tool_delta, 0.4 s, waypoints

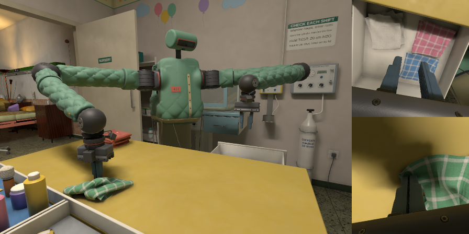R -283 309 592, 1 100 0, 98 -1 -18, 1. L 341 191 858, -4 100 -8, -87 0 50, 29. Base. Camera 1143, 0 16 99, 100 2 0

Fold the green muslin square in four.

R501500484501500500504 L500500500 B500500500
